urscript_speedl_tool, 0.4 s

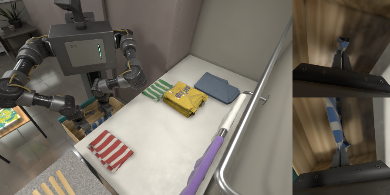R -349 891 557, 10 99 12, 76 0 -65, 4. L -246 892 678, -1 100 0, 76 0 -65, 5. Base. Camera 1649, 3 72 70, 100 -4 0

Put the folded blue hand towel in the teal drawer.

speedl(in_tool([-0.015, -0.089, 0.094, 0.00, 0.00, 0.00]), a=5) # right
rq_move(255) # right
speedl(in_tool([0.000, -0.089, 0.095, 0.00, 0.00, 0.00]), a=5) # left
rq_move(239) # left
set_base([0.000, 0.000, 0.000])
